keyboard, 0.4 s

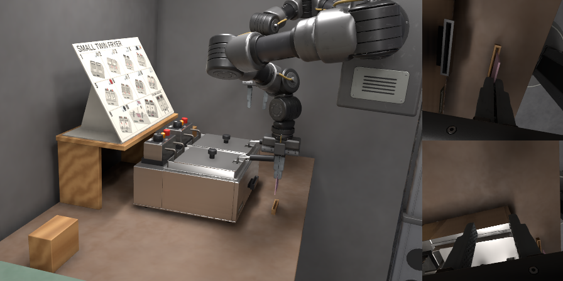R 187 331 1578, 0 100 0, 96 0 -28, 45. L 236 480 1275, 0 100 1, 96 0 -27, 1. Base. Camera 1378, 2 29 96, 100 -6 0

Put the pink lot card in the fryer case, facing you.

L> a46 r43 w32 j1 x1
